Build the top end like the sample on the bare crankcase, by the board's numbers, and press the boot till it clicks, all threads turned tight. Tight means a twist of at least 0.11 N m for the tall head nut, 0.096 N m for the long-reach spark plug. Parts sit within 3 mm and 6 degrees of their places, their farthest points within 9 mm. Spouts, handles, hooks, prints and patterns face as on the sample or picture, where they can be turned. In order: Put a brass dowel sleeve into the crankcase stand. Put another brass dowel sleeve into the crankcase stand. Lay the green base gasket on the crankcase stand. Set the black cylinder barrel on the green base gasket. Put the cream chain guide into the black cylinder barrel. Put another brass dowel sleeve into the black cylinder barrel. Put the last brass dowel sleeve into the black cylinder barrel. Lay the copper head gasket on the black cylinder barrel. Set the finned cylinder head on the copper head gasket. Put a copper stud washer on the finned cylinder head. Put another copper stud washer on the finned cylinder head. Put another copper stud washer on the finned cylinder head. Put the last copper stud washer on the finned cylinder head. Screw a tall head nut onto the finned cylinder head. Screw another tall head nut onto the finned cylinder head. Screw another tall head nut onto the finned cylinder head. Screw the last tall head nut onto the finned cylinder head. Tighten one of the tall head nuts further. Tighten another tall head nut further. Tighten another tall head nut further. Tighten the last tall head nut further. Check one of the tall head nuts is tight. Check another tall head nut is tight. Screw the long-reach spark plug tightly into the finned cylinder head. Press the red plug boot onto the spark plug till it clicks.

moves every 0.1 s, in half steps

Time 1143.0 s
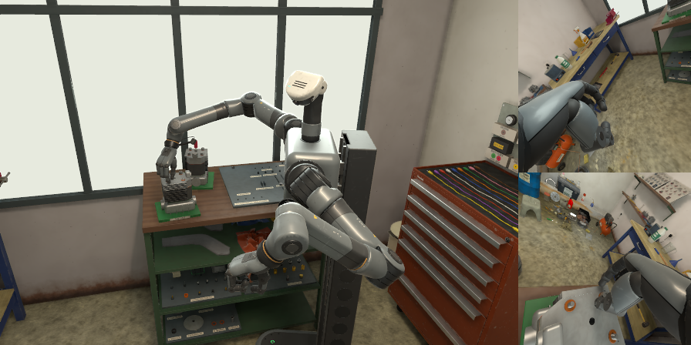C525 R405691635499600501463500407009t517528624i525564625m506544574r487541566e494617671 L496668435500600500597500475010t518472607i526435609m506456575r487460567e586668459

R483502507t502502499
R477506500t499500500
R485504501
hold
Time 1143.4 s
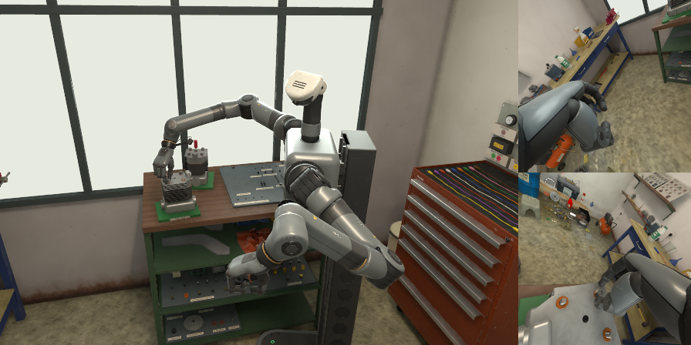C525 R402692635500600500463500407010t517528624i525564625m506544574r487541566e492618669 L496668435500600500597500475010t518472607i526435609m506456575r487460567e586668459

hold
hold
hold
R497504501498464499500e472516476
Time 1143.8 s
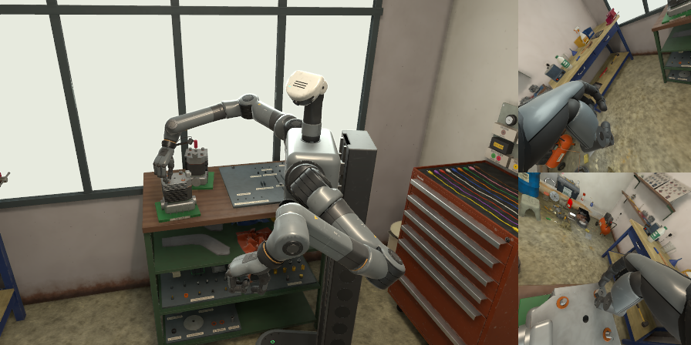C525 R402691636500600501466500406009t516528624i525564625m506544574r487541566e492618669 L496668435500600500597500475010t518472607i526435609m506456575r487460567e586668459

R497504501498432499500
R499504497499448497500
R499502497501480498500
hold
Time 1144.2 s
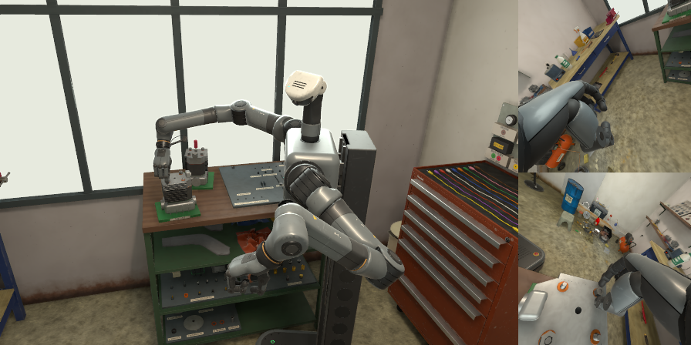C525 R401692635500600500496500400009t517528624i525564625m506544574r487541566e484623662 L496668435500600500597500475010t518472607i526435609m506456575r487460567e586668459

hold
hold
hold
Rt500505500i499496500
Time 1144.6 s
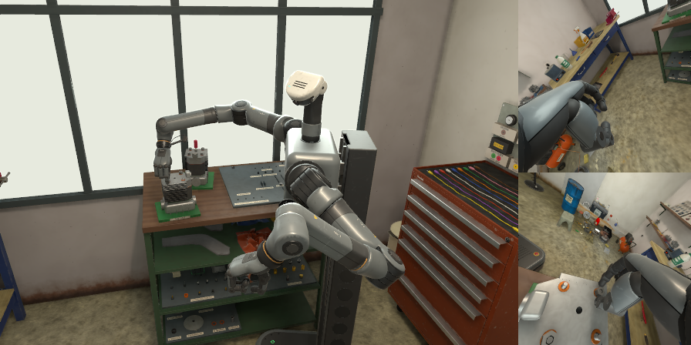C525 R401692635500600500495500400009t517528624i525564625m506544574r487541566e484623662 L496668435500600500597500475010t518472607i526435609m506456575r487460567e586668459

R500500500500502500500
R502500501500504500500t500505500i499496500
R502500501500506500500t501500500i499496500
R500500500500508500500t501499500i500496500
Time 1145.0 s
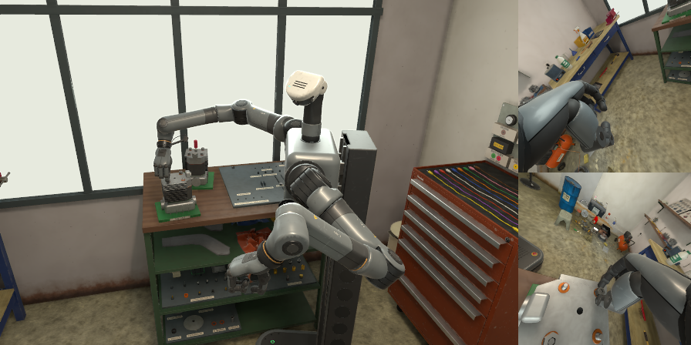C525 R402692635500600500492500400004t516531624i525559625m506544574r487541566e485623663 L496668435500600500597500475010t518472607i526435609m506456575r487460567e586668459

R500500500500510500500t501502500i500499500
R500500500500514500500t501514496i499490496m500500499r500500499
R499500502500518500500t502526491i498479490m500500497r500500497
R499500502499522502500t504534485i498472484
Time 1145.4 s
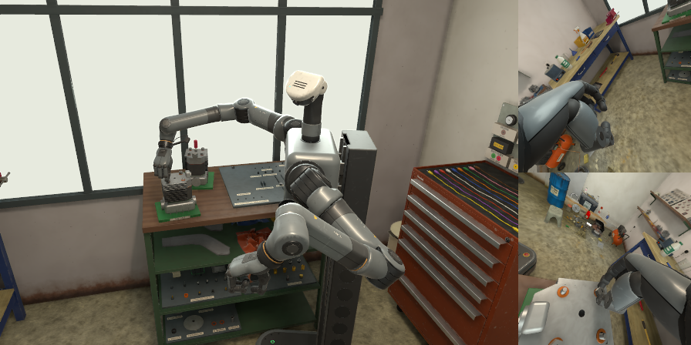C525 R402692636500600500481500402000t515534623i524557624m506544573r487541565e487622665 L496668435500600500597500475010t518472607i526435609m506456575r487460567e586668459

R500500500499526502500t505531486m500500497r500500497
R497498501499530502500t507531486i498472484m500500497r500500497e519482517
R497498501500532500500i498473485m500500497
R496498501500532500500t511530487m500500497r500500497
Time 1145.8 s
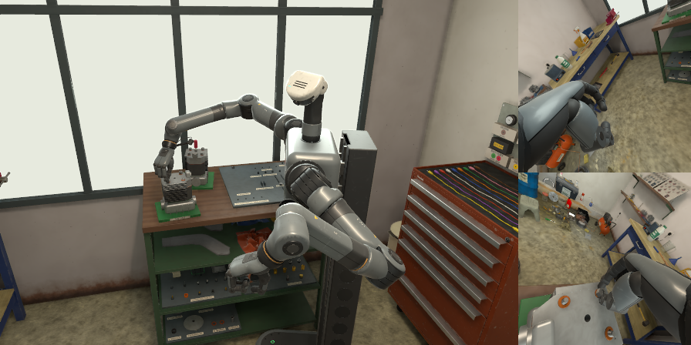C525 R402692636500600500459500409000t511536622i524556624m506544569r487541561e492619669 L496668435500600500597500475010t518472607i526435609m506456575r487460567e586668459

R495498502499532502500
R495498502499532502500i498473485m500500497r500501497
R495498502499530502500e517476506
R496498501499520502500
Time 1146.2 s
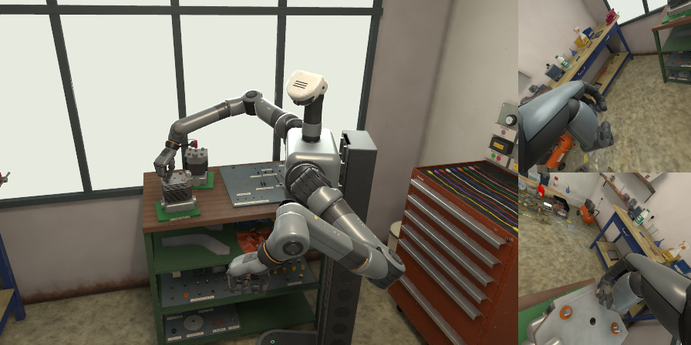C525 R402692636500600499440499420000t511535622i524556624m506544566r487542558e496615671 L496668435500600500597500475010t518472607i526435609m506456575r487460567e586668459

Rt513530486m500501498r500501498
hold
hold
R496498501502514501500
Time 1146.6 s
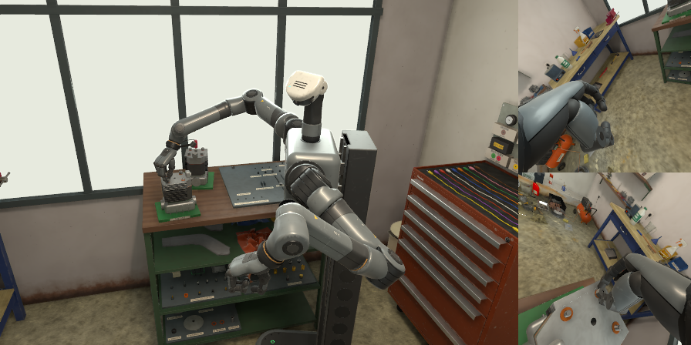C525 R402692636500600499438499422000t511535622i524556624m506545564r486542556e496614671 L496668435500600500597500475010t518472607i526435609m506456575r487460567e586668459

R496498501502528501500
R497498501502534501500t514531486m500500499
R497498501500534500500
R497498501500534500500
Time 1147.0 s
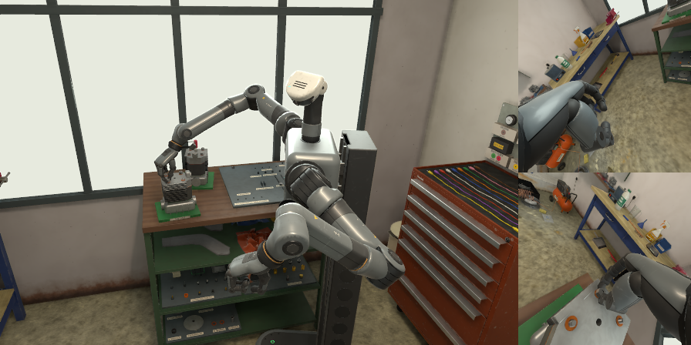C525 R402692636500600500421500439000t512535623i524556624m506545563r486542556e499609671 L496668435500600500597500475010t518472607i526435609m506456575r487460567e586668459

R497498501500532500500e503462486
R498498499501532503500e500460483
R498498499502534501500e501464484
R498498499500534500500e501478490
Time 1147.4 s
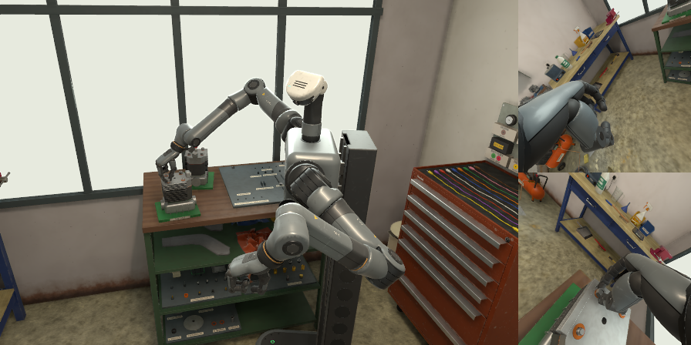C525 R402692637500600500409500458000t512535623i524556624m506545563r486542556e499601669 L496668435500600500597500475010t518472607i526435609m506456575r487460567e586668459

R498498499500534500500e505488498
R501498498499534502500t514532486
R501498498499534502500e509518516
R501498498500534500500
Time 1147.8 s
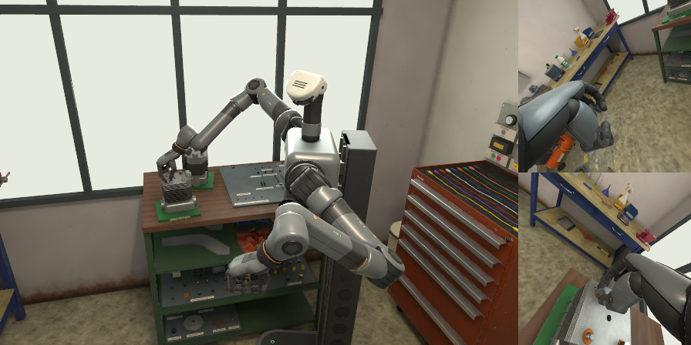C525 R402692637500600500401500484000t512535623i524556624m506545563r486542556e500601670 L496668435500600500597500475010t518472607i526435609m506456575r487460567e586668459

R501496498500534500500t515532485e507526517
R499496497499536502500
R499496497499536502500
R501496498500534500500
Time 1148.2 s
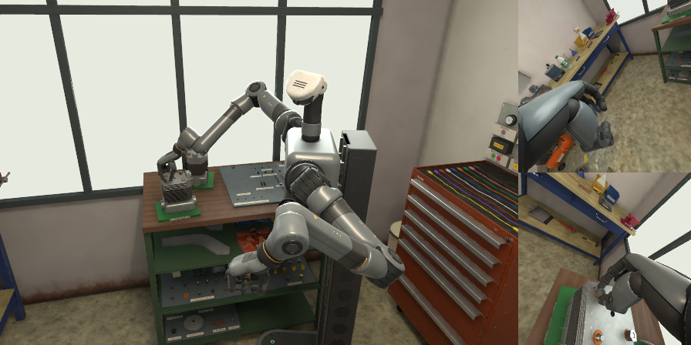C525 R402692637500600500400500509000t512535623i524556624m506545563r486542556e501605672 L496668435500600500597500475010t518472607i526435609m506456575r487460567e586667459

R499496497500534500500
R499496497500536500500t516532485i498472484
R501496498500534500500
R499496497500524500500
